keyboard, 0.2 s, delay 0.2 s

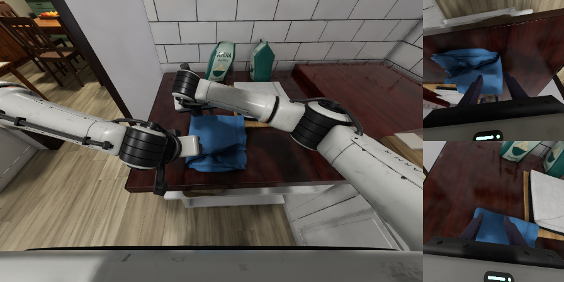R -36 390 464, 9 80 60, 99 -13 3, 60. L -75 400 284, 14 81 56, -99 17 0, 62. Base. Head 0 52. Camera 1319, 0 78 62, 100 0 0

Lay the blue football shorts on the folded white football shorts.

R> a4 f1 L> f1
